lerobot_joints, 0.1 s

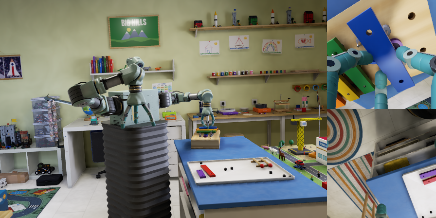R joints 111 51 -85 105 -122 136 96, 443 -274 331, 0 0 -100, 0 100 0, 142, tips 0 -82 147, 71 41 147, -71 41 147. L joints 96 130 -90 117 -130 116 -102, 93 608 153, 1 0 -100, 66 -76 1, 32, tips 0 30 146, 17 -11 144, -18 -11 144. Torso joints 363. Base. Camera 1637 -1097 557, -77 63 -11, 64 77 -5
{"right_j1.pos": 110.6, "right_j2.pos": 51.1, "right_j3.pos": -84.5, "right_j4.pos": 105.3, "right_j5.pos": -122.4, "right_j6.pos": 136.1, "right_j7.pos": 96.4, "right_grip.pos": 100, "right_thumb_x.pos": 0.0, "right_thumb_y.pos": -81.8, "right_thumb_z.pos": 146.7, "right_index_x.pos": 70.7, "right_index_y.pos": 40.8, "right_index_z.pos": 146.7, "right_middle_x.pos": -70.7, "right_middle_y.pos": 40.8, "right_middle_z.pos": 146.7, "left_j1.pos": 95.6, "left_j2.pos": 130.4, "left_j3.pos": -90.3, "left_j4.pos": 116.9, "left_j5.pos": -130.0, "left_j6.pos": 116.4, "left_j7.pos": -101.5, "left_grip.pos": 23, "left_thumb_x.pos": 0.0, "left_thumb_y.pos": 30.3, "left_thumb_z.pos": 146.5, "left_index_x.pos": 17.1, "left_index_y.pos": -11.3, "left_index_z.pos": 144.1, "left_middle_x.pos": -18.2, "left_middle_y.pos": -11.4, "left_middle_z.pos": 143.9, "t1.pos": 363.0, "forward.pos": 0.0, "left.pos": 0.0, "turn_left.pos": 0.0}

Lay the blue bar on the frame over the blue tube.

{"right_j1.pos": 111.4, "right_j2.pos": 50.8, "right_j3.pos": -84.9, "right_j4.pos": 104.5, "right_j5.pos": -122.3, "right_j6.pos": 136.7, "right_j7.pos": 95.7, "right_grip.pos": 100, "right_thumb_x.pos": 0.0, "right_thumb_y.pos": -81.8, "right_thumb_z.pos": 146.7, "right_index_x.pos": 70.7, "right_index_y.pos": 40.8, "right_index_z.pos": 146.8, "right_middle_x.pos": -70.7, "right_middle_y.pos": 40.8, "right_middle_z.pos": 146.8, "left_j1.pos": 94.2, "left_j2.pos": 135.0, "left_j3.pos": -91.1, "left_j4.pos": 114.6, "left_j5.pos": -129.3, "left_j6.pos": 113.3, "left_j7.pos": -109.1, "left_grip.pos": 12, "left_thumb_x.pos": 0.0, "left_thumb_y.pos": 16.9, "left_thumb_z.pos": 142.1, "left_index_x.pos": 19.0, "left_index_y.pos": -2.3, "left_index_z.pos": 142.9, "left_middle_x.pos": -20.9, "left_middle_y.pos": -3.6, "left_middle_z.pos": 143.0, "t1.pos": 357.5, "forward.pos": -0.1, "left.pos": 0.1, "turn_left.pos": 0.0}
